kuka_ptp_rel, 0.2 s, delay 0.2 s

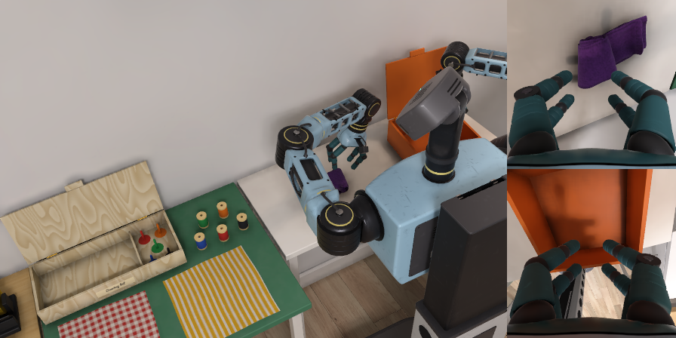R joints 129 75 -123 115 -79 91 -38, 412 -336 955, -1 1 -100, -26 -96 0, 28, tips 19 -22 131, 19 22 131, -19 22 131, -19 -22 131. L joints 94 0 -100 75 88 -97 -26, 471 -8 883, 6 31 -95, 16 94 31, 48, tips 19 32 131, 19 -32 131, -19 -33 131, -19 32 131. Torso joints 635. Base. Camera -580 602 2042, 69 -21 -69, -40 -91 -12

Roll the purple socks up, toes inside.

R: PTP_REL {A1 -0.02, A2 0.08, A3 -0.02, A4 -0.06, A5 -0.03, A6 -0.01, A7 -0.12}
R: GRIP(28.3)
L: PTP_REL {A1 -0.05, A2 -0.14, A3 0.03, A4 -0.19, A5 -0.05, A6 -0.06, A7 -0.05}
L: GRIP(48.1)
